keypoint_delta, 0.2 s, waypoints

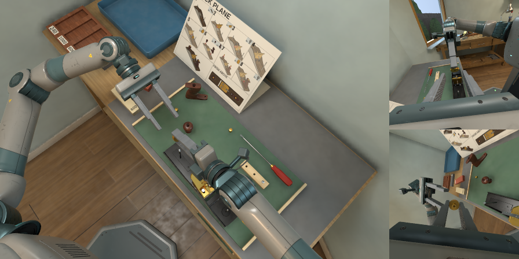R -48 760 301, -57 43 70, 27 90 -33, 31. L -86 745 352, 59 39 -71, -77 1 -64, 54. Base. Camera 1012, 0 92 40, 100 0 0

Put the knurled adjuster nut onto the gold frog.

R500500500508527490492473510 L510507486
